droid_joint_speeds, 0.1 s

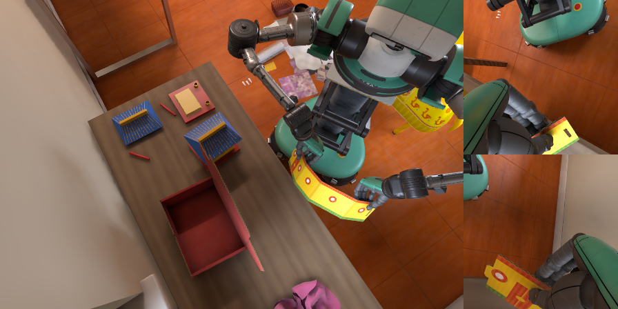R joints 113 53 -90 113 109 -68 -67, 484 -94 173, 40 -6 -92, -45 86 -25, 0, tips 15 40 124, 20 53 126, 4 51 125, -12 49 122, -28 49 110. L joints 114 44 -86 96 105 -92 -100, 544 154 203, 52 12 -85, 73 46 51, 0, tips 15 -40 124, 20 -52 126, 4 -51 125, -12 -50 121, -28 -48 109. Torso joints 151. Base. Camera 901 -145 1135, -30 -16 -94, -47 88 0

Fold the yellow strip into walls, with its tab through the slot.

[-0.12, 0.17, 0.04, 0.17, -0.12, 0.50, 0.65, 1.00, 0.000, 0.000, 0.000, 0.000, 0.000, 0.000, 0.000, 0.000, 0.000, 0.000, 0.000, 0.000, 0.000, 0.000, 0.000, -0.07, -0.12, 0.06, -0.27, 0.17, 0.03, 0.12, 1.00, 0.000, 0.000, 0.000, 0.000, 0.000, 0.000, 0.000, 0.000, 0.000, 0.000, 0.000, 0.000, 0.000, 0.000, 0.000, -0.001, 0.000, 0.000, 0.00]
